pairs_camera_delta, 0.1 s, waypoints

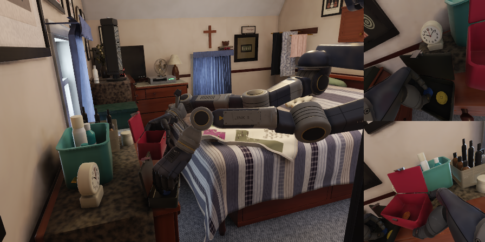R -100 76 916, -3 76 -65, -100 3 8, 80, tips 15 1 125, 23 101 126, 5 90 126, -10 43 56, -22 42 51. L -50 204 735, -5 91 41, 78 -23 59, 4, tips 15 -33 124, 16 -60 125, 7 -44 66, -10 -41 59, -22 -41 54. Camera 1365, -5 -95 -29

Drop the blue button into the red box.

R: position x=+0 y=+0 z=+0 rotation rx=-0.2 ry=+0.3 rz=+0.2 grip=-16 thumb thumb_x=+4 thumb_y=+35 thumb_z=-2 index index_x=+1 index_y=-8 index_z=+2 middle middle_x=+0 middle_y=-20 middle_z=-3 ring ring_x=+0 ring_y=+0 ring_z=+0 little little_x=+1 little_y=-1 little_z=+0 | L: position x=-1 y=-22 z=-5 rotation rx=+0.2 ry=+0.3 rz=+0.5 grip=-4 thumb thumb_x=+0 thumb_y=-3 thumb_z=-1 index index_x=+1 index_y=+4 index_z=-1 middle middle_x=+0 middle_y=+0 middle_z=+0 ring ring_x=+0 ring_y=+0 ring_z=+0 little little_x=+0 little_y=+0 little_z=+0
